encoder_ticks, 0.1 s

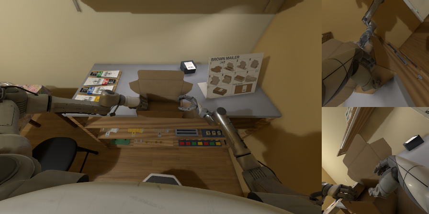R joints 13 25 -17 91 115 -37 -10, 606 -77 909, -4 99 -13, 97 7 25, 52, tips 14 21 134, 24 90 135, 7 90 135, -10 92 131. L joints 52 65 -94 101 -10 6 45, 579 191 865, 39 -14 -91, -7 98 -18, 44, tips 14 -24 133, 24 -86 135, 6 -82 135, -11 -81 131. Torso joints 801. Base. Head 5 53. Camera 126 8 1492, 60 5 -80, 9 -100 0
2195,2331,1855,3082,3354,1627,1929,52,14,21,134,24,90,135,7,90,135,-10,92,131,2641,2788,981,3192,1929,2120,2554,44,14,-24,133,24,-86,135,6,-82,135,-11,-81,131,801,0,0,2048,2106,2648

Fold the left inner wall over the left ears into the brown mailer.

2192,2314,1871,3058,3368,1603,1895,61,12,13,134,24,90,135,7,90,135,-11,91,131,2734,2777,869,3191,1924,2089,2591,37,14,-27,133,24,-82,135,6,-79,135,-12,-78,131,800,0,0,2048,2108,2648
